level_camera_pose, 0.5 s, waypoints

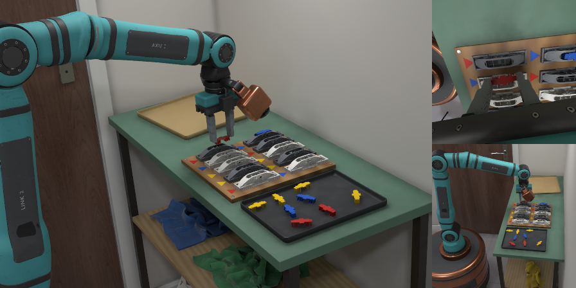R -45 686 1607, 0 100 0, 82 0 57, 43. Camera 761, -4 40 91, 100 9 0
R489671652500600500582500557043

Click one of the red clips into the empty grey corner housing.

R485674656500600500588500547033
